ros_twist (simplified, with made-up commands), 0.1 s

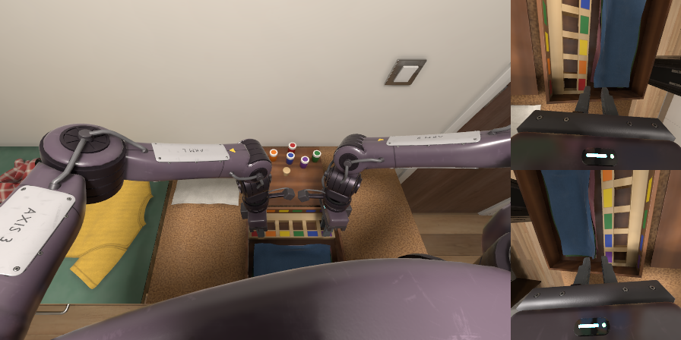R 300 -277 116, -24 6 -97, 95 -21 -24, 21. L 343 -87 116, -27 -4 -96, -94 22 25, 20. Base. Camera 124 -19 800, 53 -12 -84, -23 -97 0

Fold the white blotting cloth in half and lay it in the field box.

right_twist: {linear: {x: 0.004, y: 0.002, z: 0.009}, angular: {x: -0.01, y: -0.05, z: 0.00}}
right_gripper: {position: 0.021}
left_twist: {linear: {x: 0.004, y: 0.002, z: 0.011}, angular: {x: 0.03, y: -0.08, z: 0.00}}
left_gripper: {position: 0.020}
cmd_vel: {linear: {x: 0.000, y: 0.000}, angular: {z: 0.00}}
